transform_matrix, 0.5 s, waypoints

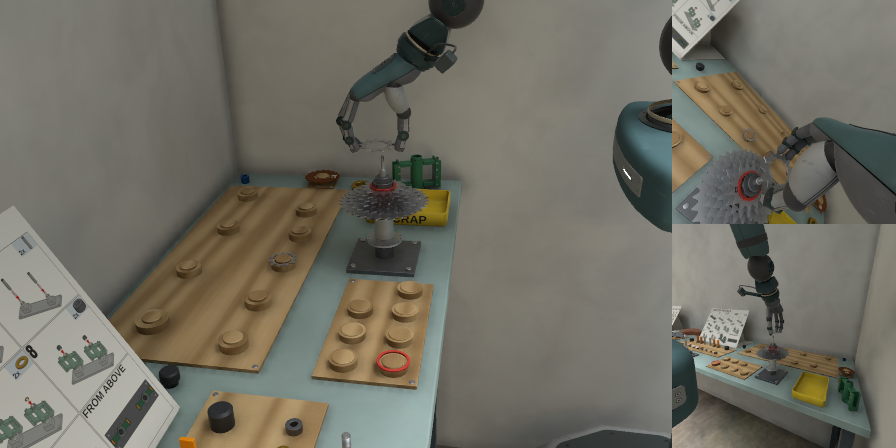R 499 -3 198, 1 -5 -100, 100 3 1, 53, tips 15 12 125, 24 80 125, 7 80 125. Base. Camera 329 951 533, 22 -87 -44, -97 -22 -5
matrix: -0.027 1.000 0.012 0.499 0.999 0.027 -0.047 -0.003 -0.047 0.011 -0.999 0.198; gripper: 0.053; thumb: 0.015 0.012 0.125; index: 0.024 0.080 0.125; middle: 0.007 0.080 0.125
base: 0.000 0.000 0.000

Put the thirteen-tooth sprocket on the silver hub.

matrix: -0.036 0.999 0.004 0.491 0.998 0.036 -0.046 0.001 -0.046 0.002 -0.999 0.147; gripper: 0.038; thumb: 0.015 0.017 0.124; index: 0.024 0.078 0.125; middle: 0.007 0.078 0.125
